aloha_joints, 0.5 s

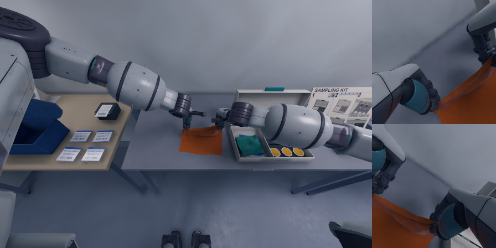R joints 71 58 -80 125 31 -73 74, 594 -193 103, 1 0 -100, 100 -1 1, 0, tips 20 50 153, 32 62 155, 5 60 154. L joints 112 26 -125 115 51 -60 101, 599 -5 98, -13 1 -99, -99 7 13, 0, tips 20 -49 154, 31 -63 155, 6 -62 155. Torso joints 545. Base. Head 0 50. Camera 136 0 670, 64 0 -77, 0 -100 0
[1.961, 0.455, -2.183, 2.011, 0.885, -1.044, 1.771, 0.00, 0.020, -0.049, 0.154, 0.031, -0.063, 0.155, 0.006, -0.062, 0.155, 1.242, 1.020, -1.392, 2.188, 0.546, -1.271, 1.288, 0.00, 0.020, 0.050, 0.153, 0.032, 0.062, 0.155, 0.005, 0.060, 0.154, 0.545, 0.000, 0.000, 0.000, 0.000, 0.873]

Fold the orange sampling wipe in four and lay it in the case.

[1.966, 0.468, -2.180, 2.018, 1.054, -1.012, 1.654, 0.00, 0.025, -0.081, 0.140, 0.028, -0.041, 0.145, 0.007, -0.052, 0.149, 1.201, 1.041, -1.417, 2.281, 0.445, -1.333, 1.402, 0.00, 0.025, 0.079, 0.140, 0.028, 0.041, 0.145, 0.007, 0.051, 0.149, 0.545, 0.000, 0.000, 0.000, -0.002, 0.873]
